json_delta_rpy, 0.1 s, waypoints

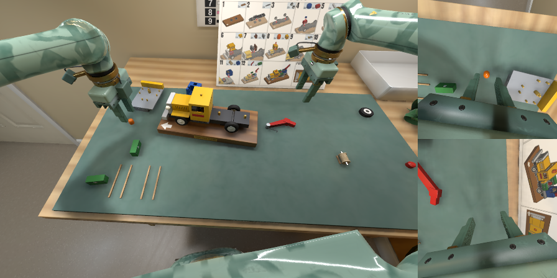R 567 -411 52, 0 0 -100, 99 -14 0, 57. L 569 173 53, 0 0 -100, 94 -34 1, 34. Base. Head -10 55. Camera 165 -13 436, 57 -10 -82, -17 -98 0

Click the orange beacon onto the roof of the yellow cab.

{"right": {"position": {"x": 0.5, "y": 0.8, "z": -1.7}, "rotation": {"roll": 0.1, "pitch": -0.1, "yaw": -0.2}}, "left": {"position": {"x": 0.0, "y": 0.2, "z": -0.1}, "rotation": {"roll": 0.0, "pitch": 0.2, "yaw": 0.2}}, "head": {"pan": 0.2, "tilt": 0.0}}
